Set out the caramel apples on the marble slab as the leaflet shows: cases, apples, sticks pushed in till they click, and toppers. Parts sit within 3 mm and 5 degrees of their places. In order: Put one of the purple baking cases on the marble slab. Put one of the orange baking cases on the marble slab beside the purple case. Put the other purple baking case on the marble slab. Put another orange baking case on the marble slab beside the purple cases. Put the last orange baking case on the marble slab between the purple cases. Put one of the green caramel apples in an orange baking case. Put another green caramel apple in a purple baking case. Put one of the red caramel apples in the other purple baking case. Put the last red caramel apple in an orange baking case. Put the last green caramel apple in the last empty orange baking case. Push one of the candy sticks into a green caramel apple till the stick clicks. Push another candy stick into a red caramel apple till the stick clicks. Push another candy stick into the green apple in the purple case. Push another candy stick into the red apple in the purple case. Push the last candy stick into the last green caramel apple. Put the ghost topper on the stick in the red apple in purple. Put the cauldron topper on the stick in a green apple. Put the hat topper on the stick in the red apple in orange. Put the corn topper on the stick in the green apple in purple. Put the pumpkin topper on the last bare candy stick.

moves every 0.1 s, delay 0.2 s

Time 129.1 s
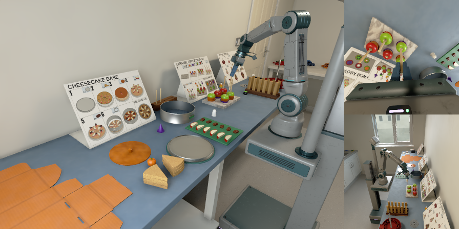C524 R597585597472596501496500400006e639500518

hold
hold
hold
R499500499
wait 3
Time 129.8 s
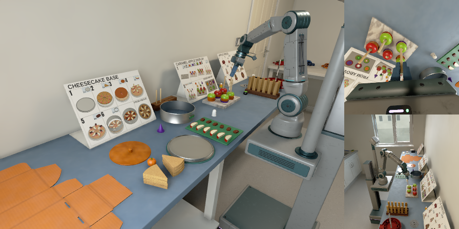C524 R597585597472596501496500400006e639500518

R493504500
R486509500
R483516500
R486520500
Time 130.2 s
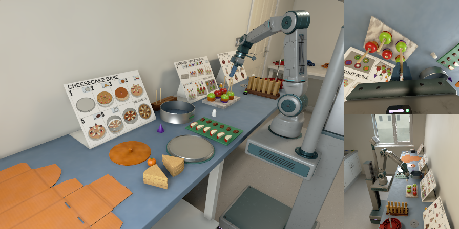C524 R595587597472596501496500400006e638501519

R493519500
R497515500
R500512500
R501513500
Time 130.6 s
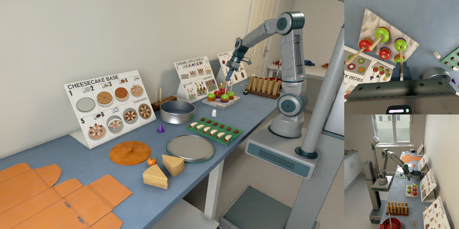C524 R591594597472596501496500400006e635502522

R501515500
R500517500
R500518500e491503505
R500517500500500499500
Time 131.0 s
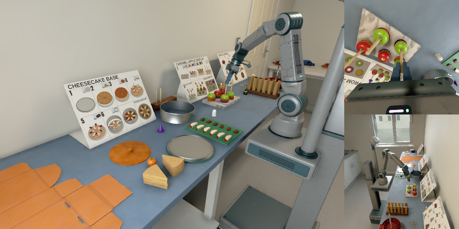C524 R591599597472596501496500400006e633503523

hold
R500508500
R500508500
hold
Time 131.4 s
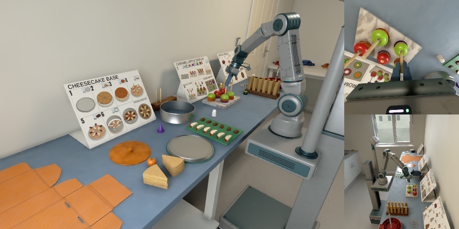C524 R591601597472596501496500400006e632503524

hold
R500501500
R500495500
R500494500
hold
R500499500
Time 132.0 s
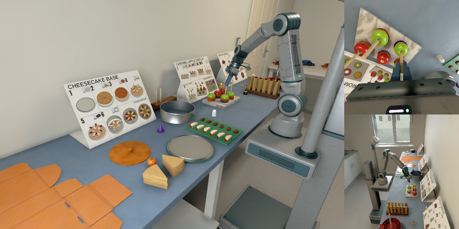C524 R591600597473596501496500400006e632503523

hold
hold
hold
R500501501
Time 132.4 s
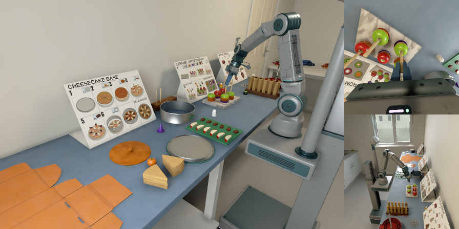C524 R591600597473596501496500400006e632503523

R499503501
R499504501
R500503500500500500515
hold
hold
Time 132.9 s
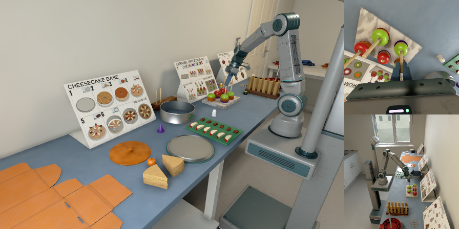C524 R591601598473596501496500400009e631503524

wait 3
R500492500
R498483500
R493474499
R484472497
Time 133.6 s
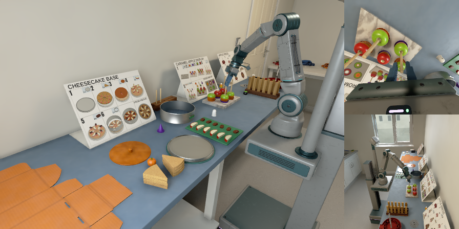C524 R591599598473596501496500400021e632503523

R467477493
R453486489
R445495488
R444499488
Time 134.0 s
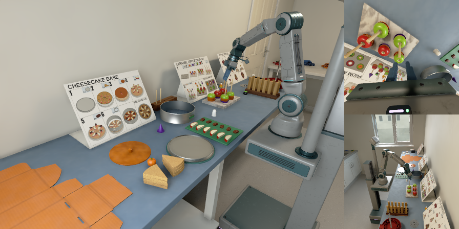C524 R582589595473596501496500400021e631502521

R443500488
R443500488
R444500487
R445501487
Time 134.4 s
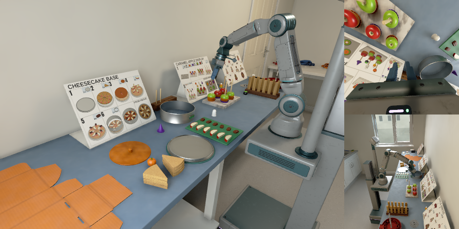C524 R559589590473596501496500400021e622505522

R444501487
R444501488
R444500488e466518501
R444500487
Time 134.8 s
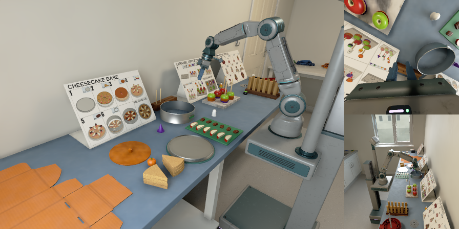C524 R537589585473596501496500400021e610511524

R443500487
R444501488
R444502488
R445503487
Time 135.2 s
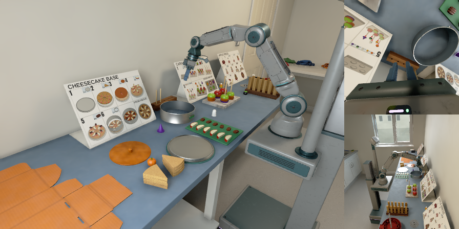C524 R514589579473596501496500400021e596520525

R448507488
R454511490
R467515493
R480515496
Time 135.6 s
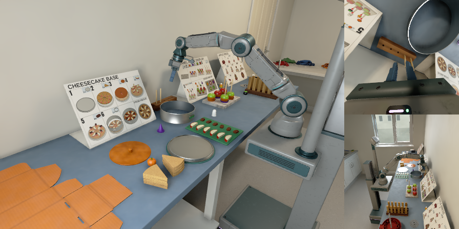C524 R493590574473596501496500400021e582535528

R492511498
R497507499
hold
hold
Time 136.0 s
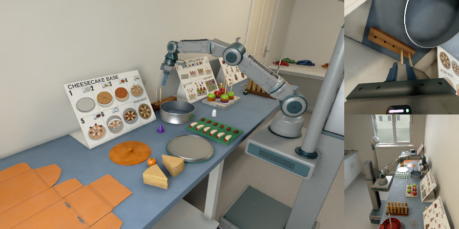C524 R486596572473596501496500400021e578540528

hold
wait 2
R494504501
R487509501
R486519501
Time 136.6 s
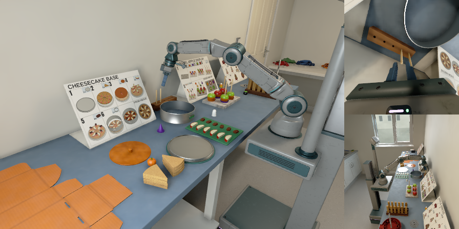C524 R485596572473596501496500400021e577541529

R491526501
R497525500
R500520500
R500511500
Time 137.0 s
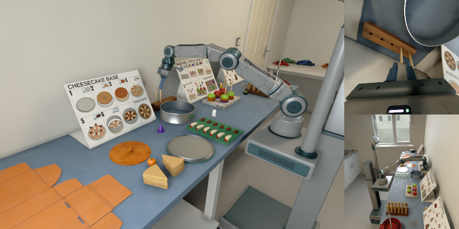C524 R481604573473596501496500400021e574547530

R501506500501500500478
R500503500
R500502500
hold
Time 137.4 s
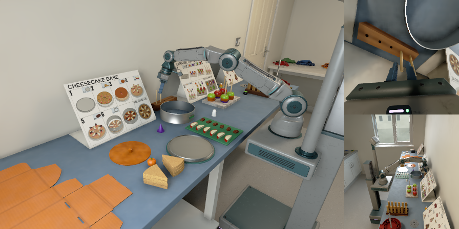C524 R481609573473596501496500400008e574547529

hold
hold
R500501500
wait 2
R500493500
R500483501
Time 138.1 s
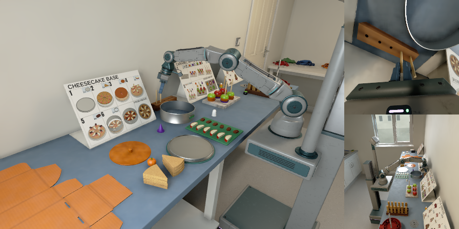C524 R481609573473596502496500400006e574547529

R501471501
R506467503
R521471509
R538478516
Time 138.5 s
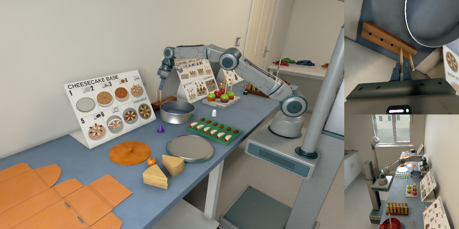C524 R482599573473596502496501400006e575546530

R549484520e531458496
R553487521e532462496
R553491521e531467498
R553491522
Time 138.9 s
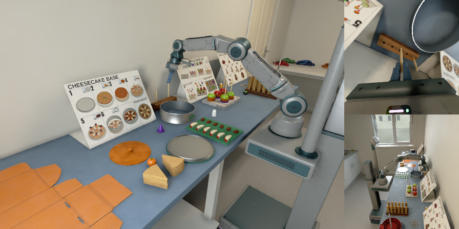C524 R499592580472596502496500400006e586530529

R553492522
R553492522
R553493522
R553493521499500500500
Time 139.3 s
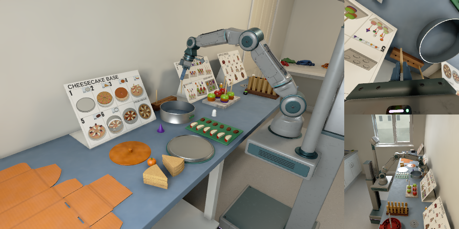C524 R520589589472596502496501400006e599519529

R553494521
R553494521
R553494522
R552494522
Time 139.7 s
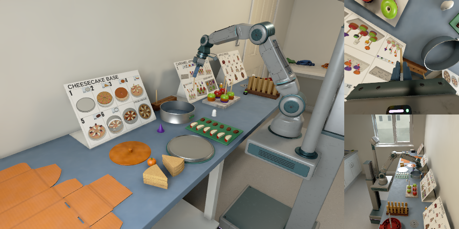C524 R541587598472596501496500400006e611513531

R553494522
R553494521e518494502
R553493521e516495502
R552494521
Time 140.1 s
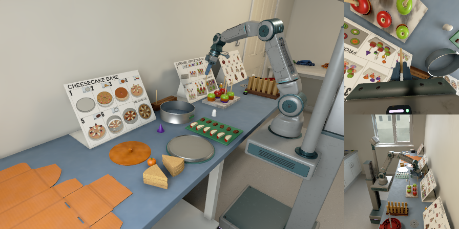C524 R562584607472596501496500400006e620509532

R550496521
R546499519
R535502514
R523505509
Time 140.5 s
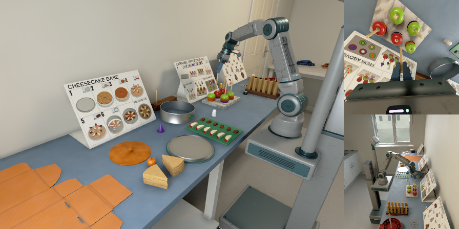C524 R582583616472596501496500400006e626508534

R512506505
R505505502
R501503500
hold
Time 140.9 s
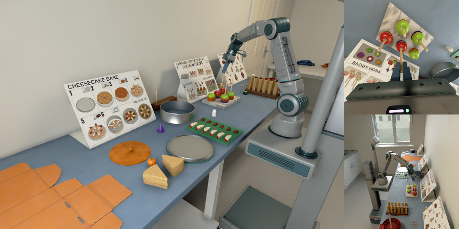C524 R588585618472596501496500400006e628508536

hold
hold
R493504500
R486509500
R483515499
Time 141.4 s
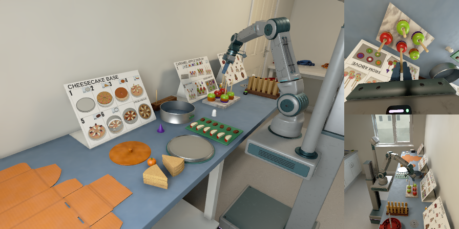C524 R588585618472596501496500400006e627509536

R486518499
R493517499
R497515500
R500513500
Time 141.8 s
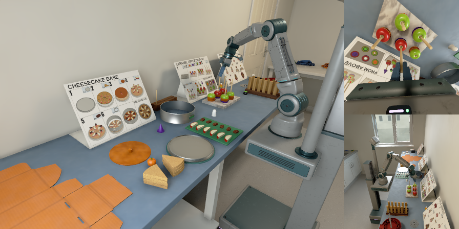C524 R582592618473596501496500400006e624510538

R501513500
R501515500
R500516500
R500518500
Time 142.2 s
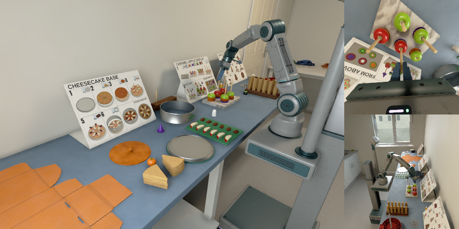C524 R582597618472596501496500400006e623511539

R500516500
R500515500
hold
hold
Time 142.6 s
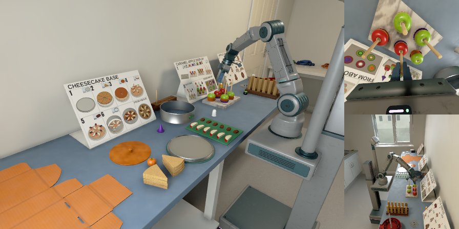C524 R582601618472596501496500400006e623512540

R499501500
R499496500
R500495500
R500495500
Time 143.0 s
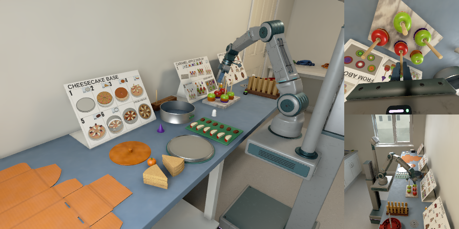C524 R582601618472596501496500400006e623512540

hold
hold
hold
R500501501
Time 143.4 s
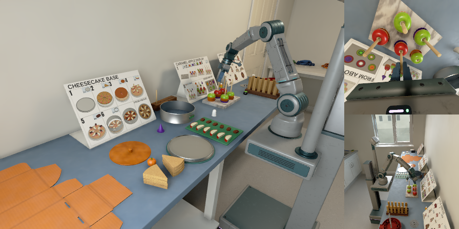C524 R582600618473596501496500400006e623512540

R500503501
R500504501
R500503500500500500515
R500501500
hold
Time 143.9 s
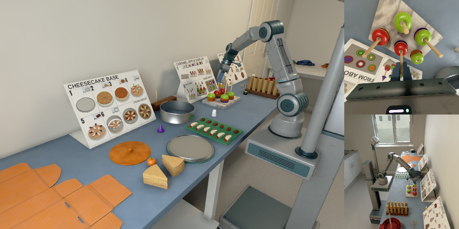C524 R582601618472596501496500400009e623512541

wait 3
R500492500
R499483500
R495473498
R487471494500501500500
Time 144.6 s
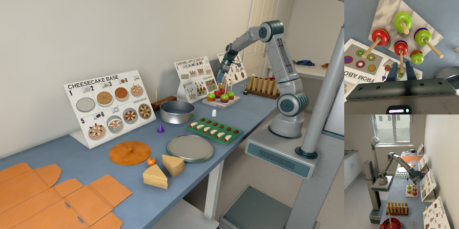C524 R582599618473596501496500400021e623512540

R473477487500502500500
R459486479500503500500
R451494475500504500500e483500485
R449497474500504500500
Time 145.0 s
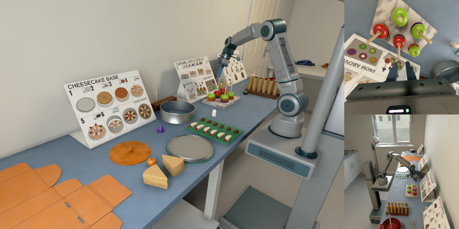C524 R575589615472596502494500400021e622510535

R450499474500504500500
R450500474500503500500
R450500474500503500500
R449500474500503500500
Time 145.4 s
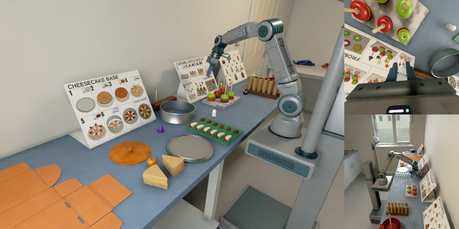C524 R555588604473596503488500401021e615511530

R450500474500504500500
R450501474500504500500
R450500474500503501500
R450501474500503501500
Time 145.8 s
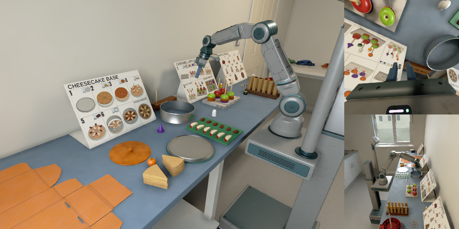C524 R535588593473596504484500401021e606514527

R450500474500503501500
R449500474501504500500
R449500474501504500500
R450501474500503500500e468524491
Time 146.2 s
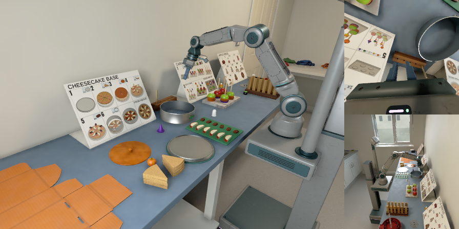C524 R515588582473596505479500402021e596520524

R450502474500503500500
R450504474500503500500
R454508476500503501500
R460512479500503501500
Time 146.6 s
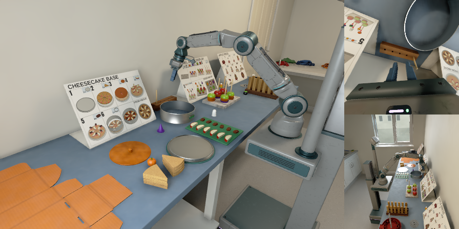C524 R495588572474596507474500403021e583531521

R472514485
R483515491500501500500
R493511497500501501500
R498507499
